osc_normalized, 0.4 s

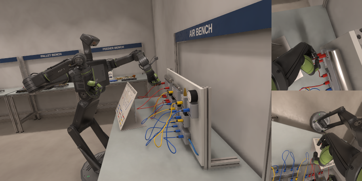R 375 -363 321, 67 28 -69, -73 12 -67, 15, tips 17 26 107, 17 68 108, 6 44 74, -10 40 66, -21 39 60. L 600 92 260, 67 -21 -71, 36 -74 56, 0, tips 17 -36 106, 19 -56 108, 6 -43 74, -10 -40 66, -21 -39 59. Base. Camera 968 -1085 554, -43 87 -25, 90 42 -11

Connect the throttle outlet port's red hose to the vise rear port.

[-0.003, -0.002, 0.000, 0.000, 0.000, 0.000, 0.69, 0.000, 0.000, 0.000, 0.000, 0.000, 0.000, 0.000, 0.000, 0.000, 0.000, 0.000, 0.000, 0.000, 0.000, 0.000, 0.034, 0.016, 0.000, 0.000, 0.000, 0.000, 1.00, -0.001, 0.002, 0.013, -0.006, -0.030, 0.012, -0.001, -0.002, 0.001, 0.001, -0.001, 0.001, 0.000, 0.000, 0.000, 0.000, 0.000, 0.000]
